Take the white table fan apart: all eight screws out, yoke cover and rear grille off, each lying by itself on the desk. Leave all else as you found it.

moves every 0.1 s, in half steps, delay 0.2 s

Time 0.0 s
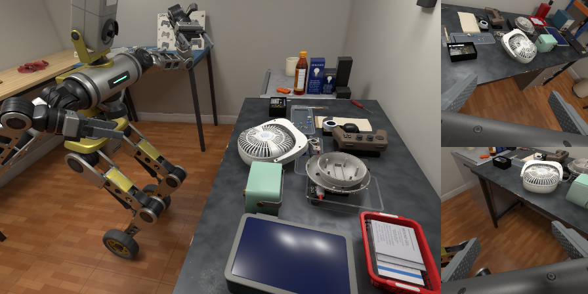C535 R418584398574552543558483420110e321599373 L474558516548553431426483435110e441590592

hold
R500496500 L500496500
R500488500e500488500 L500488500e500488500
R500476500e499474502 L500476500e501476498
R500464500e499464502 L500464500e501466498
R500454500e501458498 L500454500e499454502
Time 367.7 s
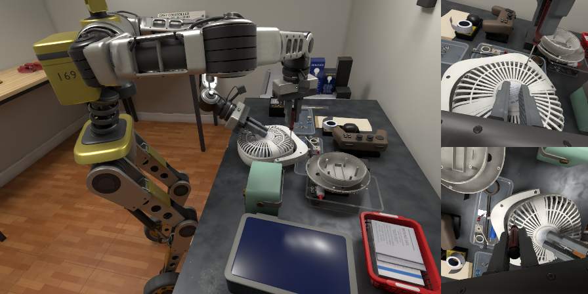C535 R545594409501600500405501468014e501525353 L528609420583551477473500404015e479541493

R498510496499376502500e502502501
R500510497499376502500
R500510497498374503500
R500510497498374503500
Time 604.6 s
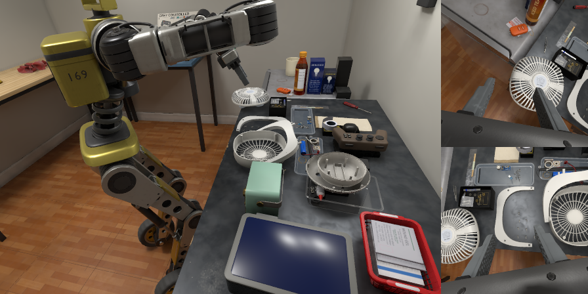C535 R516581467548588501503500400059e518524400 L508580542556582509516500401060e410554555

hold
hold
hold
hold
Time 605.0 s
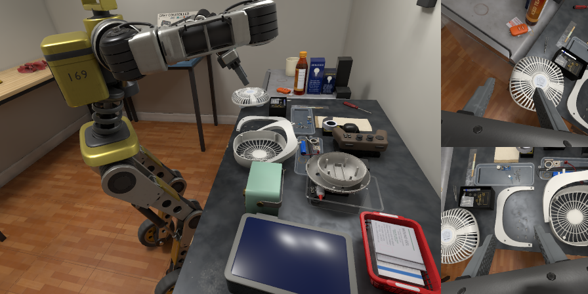C535 R516581467548588501503500400059e518524400 L508580542556582509516500401060e410554555

hold
hold
hold
hold
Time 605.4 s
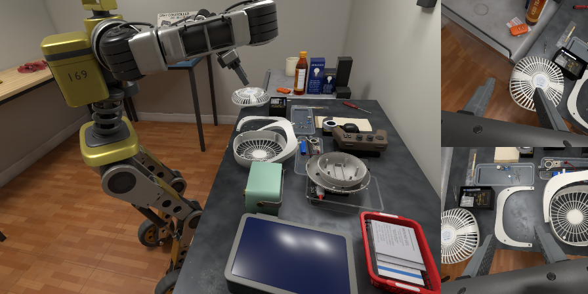C535 R516581467548588501503500400059e518524400 L508580542556582509516500401060e410554555

done
